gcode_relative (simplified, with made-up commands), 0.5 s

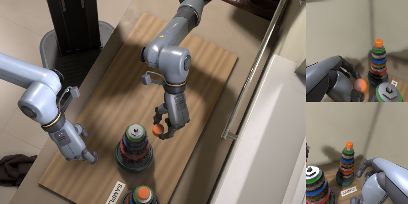R 698 -74 297, -8 40 -92, 100 8 -5, 29, tips 17 15 108, 27 78 109, 6 44 75, -13 40 67. L 700 137 289, 8 -41 -91, -95 -30 5, 12, tips 15 -27 123, 25 -66 125, 6 -45 63, -14 -42 57. Base. Camera 1055 -70 1463, -35 16 -92, 28 96 7

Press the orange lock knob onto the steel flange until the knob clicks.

T1 G91 G1 X0.0 Y0.0 Z0.0 A0.0 B0.0 C0.0 S29.2
T2 G91 G1 X-10.2 Y-30.6 Z36.8 A0.0 B0.0 C-0.3 S0.0
